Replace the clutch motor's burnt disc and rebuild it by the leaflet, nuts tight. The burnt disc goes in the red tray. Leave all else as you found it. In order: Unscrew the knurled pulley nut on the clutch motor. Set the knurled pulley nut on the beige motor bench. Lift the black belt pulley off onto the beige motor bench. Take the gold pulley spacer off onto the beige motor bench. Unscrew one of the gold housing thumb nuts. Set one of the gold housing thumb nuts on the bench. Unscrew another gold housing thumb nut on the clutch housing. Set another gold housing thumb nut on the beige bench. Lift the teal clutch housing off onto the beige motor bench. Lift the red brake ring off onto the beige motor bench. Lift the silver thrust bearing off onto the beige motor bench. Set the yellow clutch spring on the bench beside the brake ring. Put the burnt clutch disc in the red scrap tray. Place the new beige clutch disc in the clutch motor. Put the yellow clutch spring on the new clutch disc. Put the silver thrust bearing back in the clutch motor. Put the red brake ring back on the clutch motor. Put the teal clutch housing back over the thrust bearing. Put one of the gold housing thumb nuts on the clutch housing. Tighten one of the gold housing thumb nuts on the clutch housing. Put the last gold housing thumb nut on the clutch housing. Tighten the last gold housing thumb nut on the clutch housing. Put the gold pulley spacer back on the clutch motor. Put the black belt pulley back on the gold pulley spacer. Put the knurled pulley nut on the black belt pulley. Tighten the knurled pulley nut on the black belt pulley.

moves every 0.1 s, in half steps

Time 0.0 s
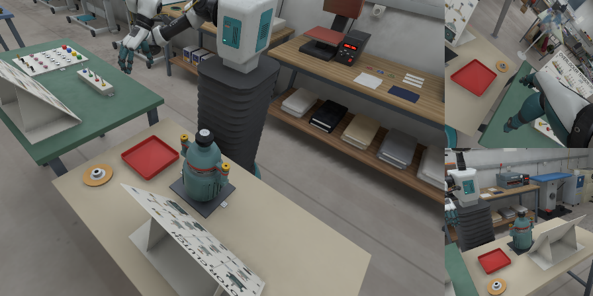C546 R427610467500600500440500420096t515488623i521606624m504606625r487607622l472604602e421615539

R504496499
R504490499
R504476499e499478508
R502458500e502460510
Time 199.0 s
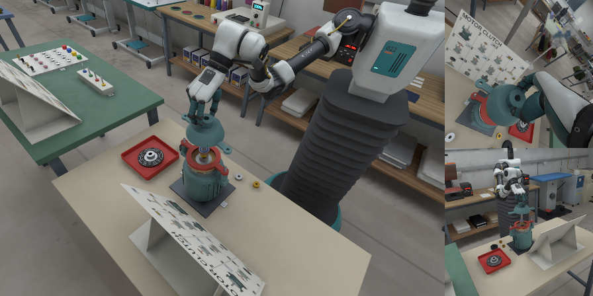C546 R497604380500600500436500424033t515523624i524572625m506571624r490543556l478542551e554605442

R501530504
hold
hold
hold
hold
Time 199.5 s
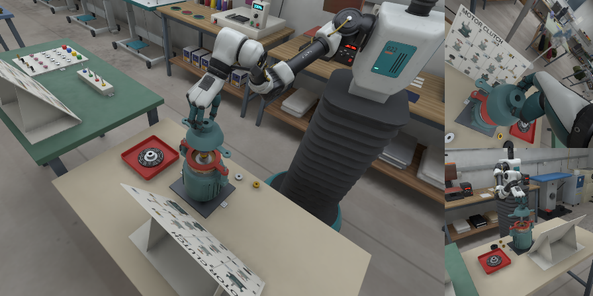C546 R497607380500600500435500424033t515523624i524572625m506571624r490543556l478542551e554608445

hold
R502506502500498500500
R499520504500496500500
R499530504500494500500
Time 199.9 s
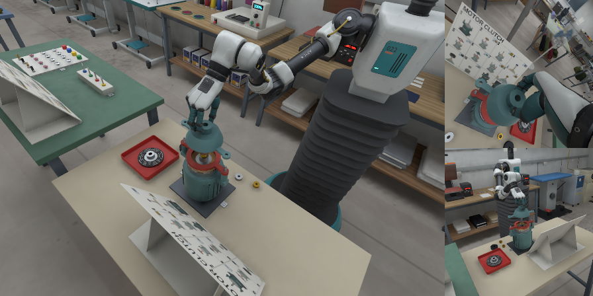C546 R496610381500600500437500423033t515523624i524572625m506571624r490543556l478542551e554608446

R502532502500494502500
R504538501500492502500
R504544501500492500500
R502542500500494500500
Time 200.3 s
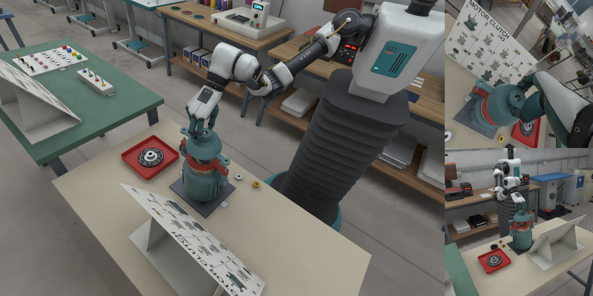C546 R496617381500600500440500420033t515523624i524572625m506571624r490543556l478542551e556611450

R502534502500496500500
R504516501
R504504501
R504494501
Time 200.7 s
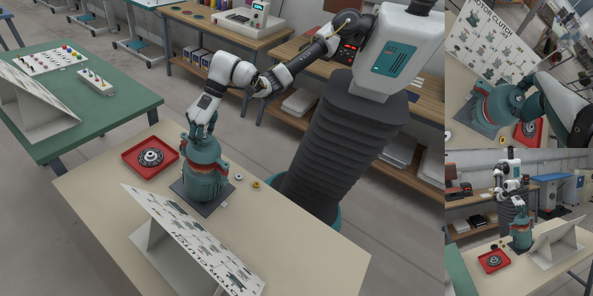C546 R496622381500600500442500419033t515523624i524572625m506571624r490543556l478542551e557613452

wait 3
R504490501
R504492501
R504498501t504533488i497480494
R504504501
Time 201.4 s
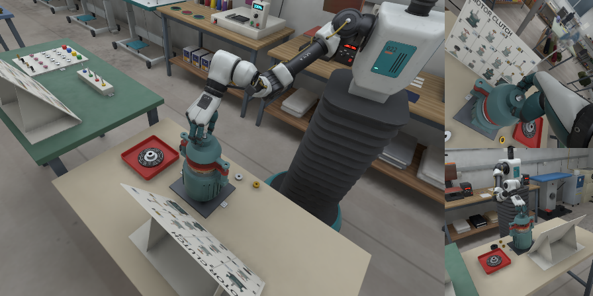C546 R496622381500600500441500419033t515523624i524572625m506571624r490543556l478542551e557613452

R504508501
R504506501
R504508501
R504504501
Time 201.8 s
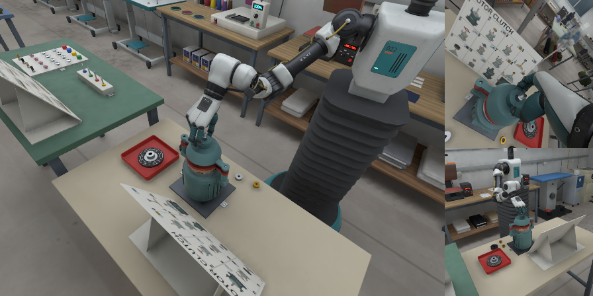C546 R496625381500600500441500419033t515523624i524572625m506571624r490543556l478542551e557614452

hold
hold
R504496501
R504502501
R504508501
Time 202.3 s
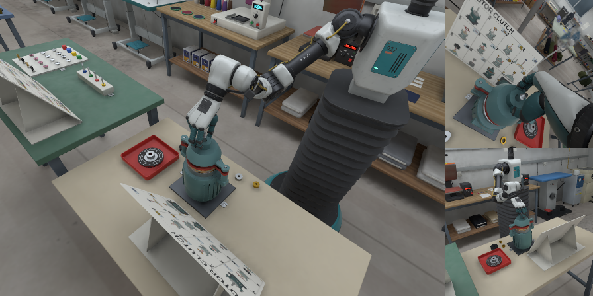C546 R496626381500600500441500419033t515523624i524572625m506571624r490543556l478542551e557615453

R504512501
R504510501
hold
hold
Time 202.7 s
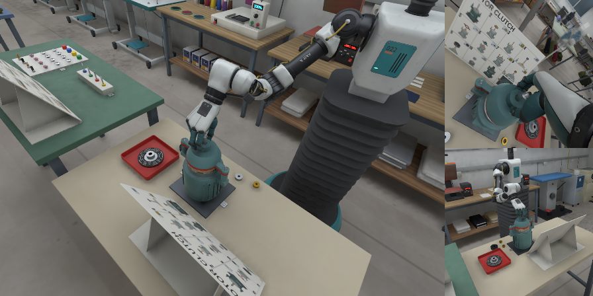C546 R496628381500600500441500419033t515523624i524572625m506571624r490543556l478542551e558615453

hold
R504498501t503525492i498485496m500490497
Rt501509498i499495499m500497499
R504496501t500499500i500501500m500501500
R504494501t500497500i500503500m500503500
R504488501t500495500i500505500m500505500
R504476501t500494500i500505500m500506500r500500503l501498502
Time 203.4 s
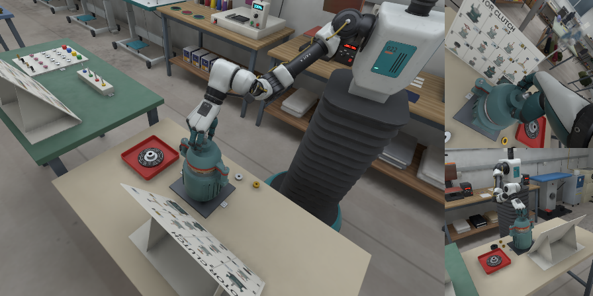C546 R496628381500600500442500419040t515520624i524576625m506574625r490543556l478542551e558615453

R506454499500498500500t500496500i500502500r500499504l501497503
R512440498500494500500t500504500i500495500m500496501r500498510l501498508
R531446493500488500500i500495500m500496501r500498508l500499507
R554470490500478502500i500495500m500496500
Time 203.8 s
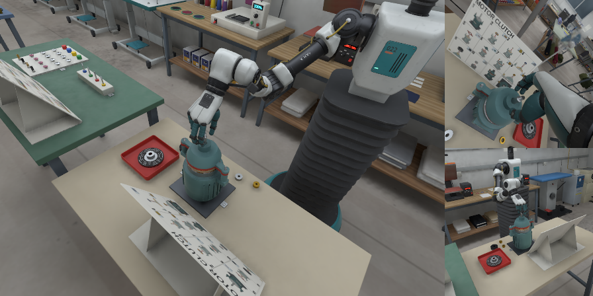C546 R498620380500600500444500417040t515520624i524574625m506575626r490540565l479539558e556613451

R584508491500464500500t500503500r500500501
R604542494500452500500t501513498i499493499m500493498r500500498l500501498
R615568500500444500500t501504499i499497499m500497499r500500499l500500499
R617582504500440500500t501515496i499492498m500492498r500500498l500500498
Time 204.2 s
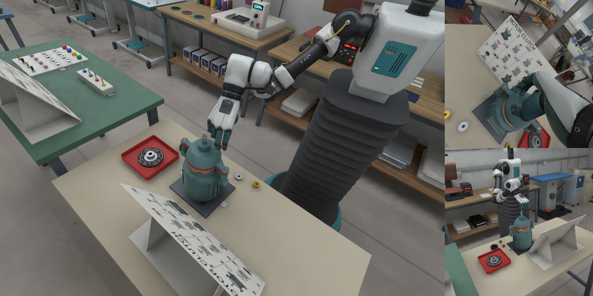C546 R512624379499600500464500407028t515527623i523569625m506570624r490540565l478539559e561619457

R612592509500438498500t499493501i501503500m500502501r500500501l500500501
R607596513500436498500i501504501
R600602518500436498500
R594608521500438498500t500496501
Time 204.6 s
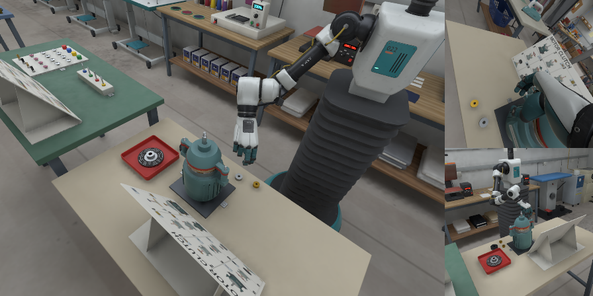C546 R535643381499600500508500400033t515523624i524571625m506571625r490540566l478539559e569627466

R584616521500438498500
R570620519500440500500
R554622515498450500500
R537616510498462500500
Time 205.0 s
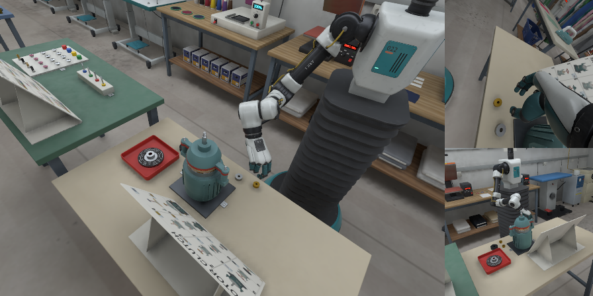C546 R548665384500600500544500410034t515522624i524571625m506571625r490540566l478539559e578633469

R519594507500480500500
R510564504
R504532501
R502510500500500500500
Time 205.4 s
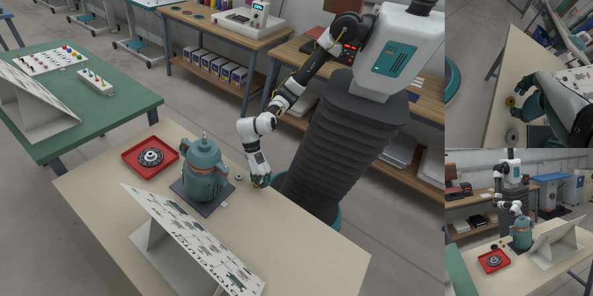C546 R551680385500600500552500415034t515522624i524571625m506571625r490540566l478539559e583636467

hold
hold
hold
hold
R502516500
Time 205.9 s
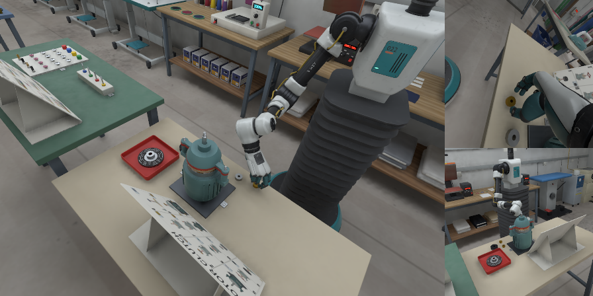C546 R550680385500600500552500415034t515522624i524571625m506571625r490540566l478539559e583635467

R502532498
R504540499
R502530498
R502518500
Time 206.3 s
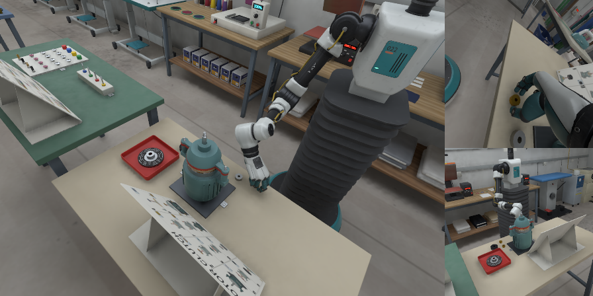C546 R551687385500600500552500415034t515522624i524571625m506571625r490540566l478539559e585636466

hold
hold
Rt500507500i500494500m500495500
Rt500503500i500499500m501500500
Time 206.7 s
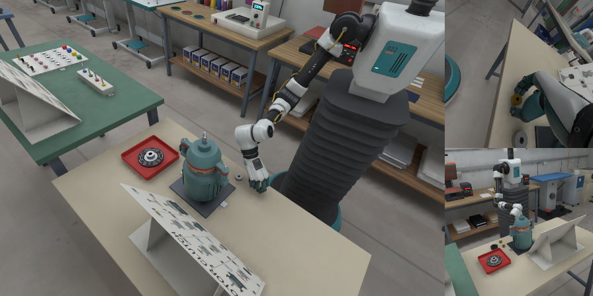C546 R551688385500600500552500415034t515522624i524571625m506571625r490540566l478539559e585636466

Rt501509498i499496499m500497499r500500499l501500499
Rt500505500i500495500m500495500r500500501l501500500
Rt500503500i500496500m500496500
Rt500496501i500502501m500496501r500500501
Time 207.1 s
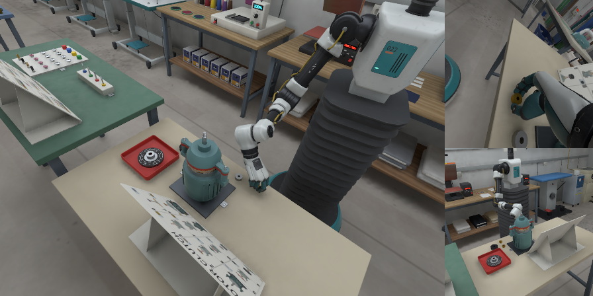C546 R551688385500600500552500415023t515529624i524566625m506566625r490540566l479539559e585636466

Rt501505498i499499499m500499499r500500499
Rt501514496i499495498m500496498r500500497l500500498
Rt501514496i499494498m500496497
Rt500509498m500495498r500500497l501500497
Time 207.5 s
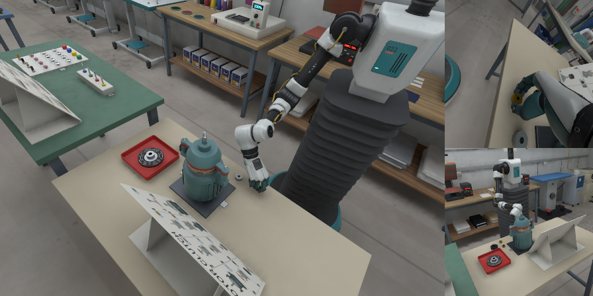C546 R551688385500600500552500415021t515530624i523566625m506566625r490540565l479539558e585636466

Rt500509498i499494499m500494498r500500497
Rr500500497l501500498
Rt501511497r500500497l500500498
Rt501513496i500494498m499493498r500500497l500500498
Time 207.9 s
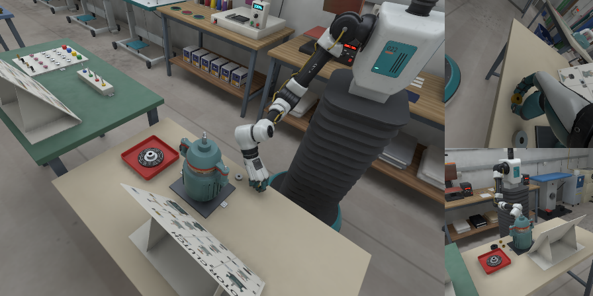C546 R551688385500600500552500415021t515530624i523565625m507566624r491540561l479539555e585636466

hold
Ri499493498r500501497l500501498
hold
R500498500
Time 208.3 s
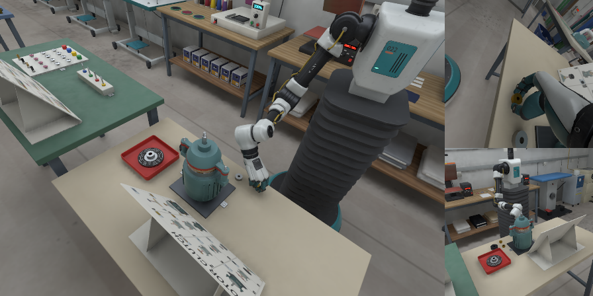C546 R551688385500600500552500415020t515530624i524565625m506565625r491541558l479540553e585636466

Rr499501499l500501499
hold
hold
R502478500r500501499l500501499
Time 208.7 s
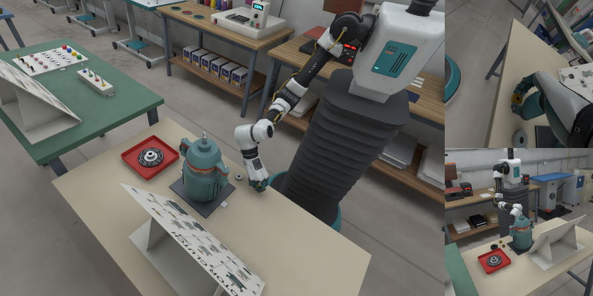C546 R550688385500600500552500415020t515530624i523565625m506565625r490542557l478541552e585636466

R502456500
R500420498500504500500
R496394497500508500500
R487374494500512500500
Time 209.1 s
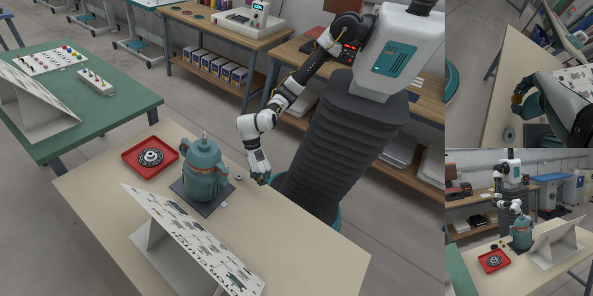C546 R550673385500600500550500413020t515530624i523565625m506565625r490542556l478542551e582635468

R476366488500516500500
R460366482500520500500t501515495i499492498m500492497r500501500
R447374474500520498500t501516495
R433384465500520500500
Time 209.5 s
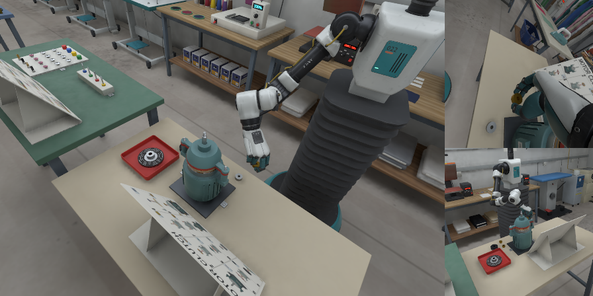C546 R541649381500600500539500408020t515531624i524565625m506565625r490543556l478542551e571629466

R420392457500520500500
R409406447500520500500
R404420442500520500500
R410442441500516500500
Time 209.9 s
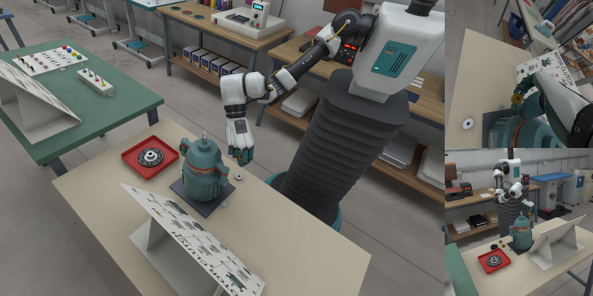C546 R524633372501600500527500404020t515531624i524565625m506565625r490543556l478542551e562619451

R421464449500510502500t501517495i499491498m500491497
R447490463500504502500
R473510480
R493514491
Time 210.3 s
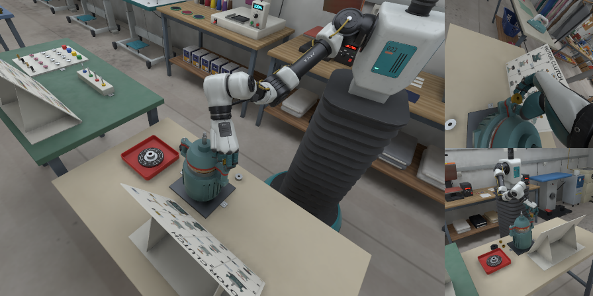C546 R514632365501600500524500403020t515531624i524565625m506565625r490543556l478542551e559611440

R500506498
hold
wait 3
R502496502
R502498502
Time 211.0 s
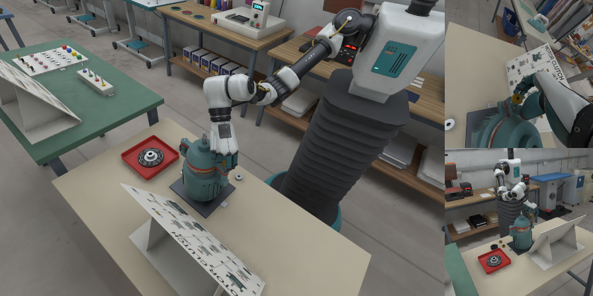C546 R514633365500600500524500403020t515530624i524565625m506565625r490543556l478542551e560611439

R502502502
R502506502
R502508502
R504508501
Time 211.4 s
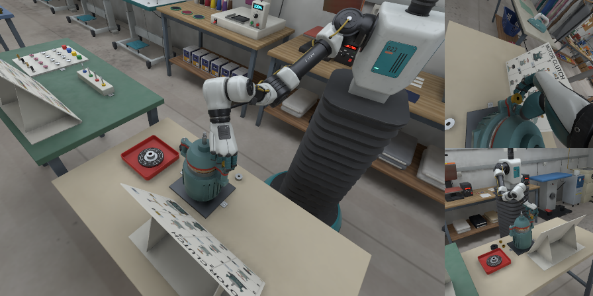C546 R514634365500600500524500403020t515530624i524565625m506565625r490543556l478542551e560611440

R504510501
R504508501
hold
hold
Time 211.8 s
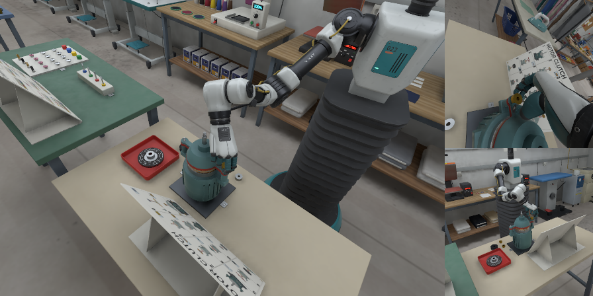C546 R514636365500600500524500403020t515530624i524564625m506565625r490543556l478542551e560612440

R502498500500540500500
R502498500500582500500
R502498500500610500500
R502498500500614500500
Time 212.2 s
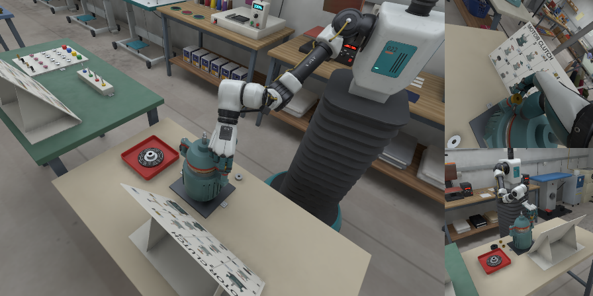C546 R514636365501600500475500403019t515530624i524564625m506565625r490543556l478542551e565619443

R502498500500616500500
R502498500500616502500
R500498500502616502500
R500498500502608502500
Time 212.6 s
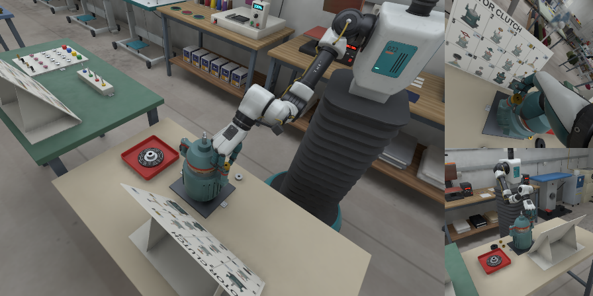C546 R514636365501600500417500444019t515530624i524564625m506564625r490543556l478542551e579624434

R500496500502576502500
Rt502519494i498492497m500493497
hold
R500496502500502500500
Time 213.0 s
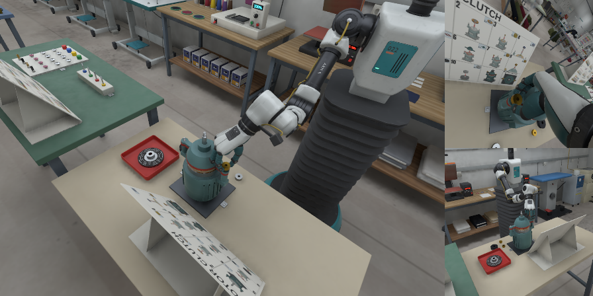C546 R514636365500600500406500466019t514529624i524563625m506564625r490543556l478542551e584623428

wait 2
R502496500t501510498i499496499m500497499
R502496498t501500500i501500500m500499500
Rt500498500i500502500m500502500
Rt500496500i500504500m500504500
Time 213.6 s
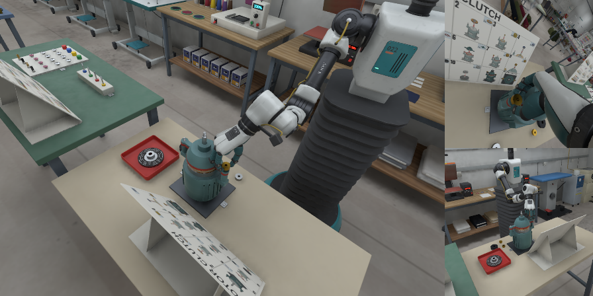C546 R514636365500600500406500466023t514527625i524564625m506565625r490543556l478542551e584623427

Rt500490500i500512500m500511500r500499502l500499501
R502496498500494500500t501476499i500523500m500522500r500500504l501497503
R502496500500464500500t501480499r500499504l500499504
R502496500500432500500t501488499i500512500m500512500r500498506l500499503
